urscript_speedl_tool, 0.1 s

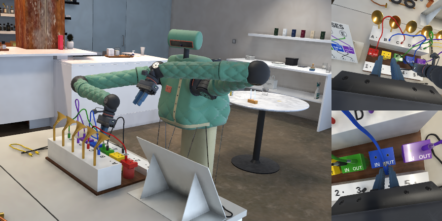R -316 661 1903, -22 95 -23, -70 1 71, 13. L -118 416 1772, -47 77 -42, -67 -1 74, 23. Base. Camera 780, 2 25 97, 100 -6 0

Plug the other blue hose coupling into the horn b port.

speedl(in_tool([-0.023, -0.007, 0.015, -0.05, -0.22, 0.14]), a=5) # right
rq_move(255) # right
speedl(in_tool([0.000, 0.000, 0.000, 0.00, 0.00, 0.00]), a=5) # left
rq_move(202) # left
set_base([0.000, 0.000, 0.00])
